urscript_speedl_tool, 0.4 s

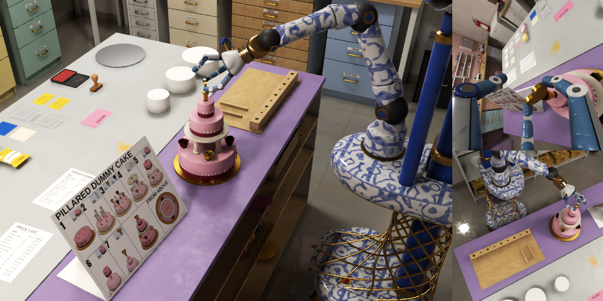R -70 882 1556, -84 53 -9, 53 85 5, 63, tips 0 -47 147, 31 18 148, -31 18 148. Base. Camera 1245, 0 60 80, 100 0 0

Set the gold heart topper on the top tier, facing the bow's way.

speedl(in_tool([0.000, 0.013, 0.008, 0.00, 0.00, 0.00]), a=5)
rq_move(170)
set_thumb([0.000, 0.000, 0.000])
set_index([0.000, 0.000, 0.000])
set_middle([0.000, 0.000, 0.000])
set_base([0.000, 0.000, 0.000])
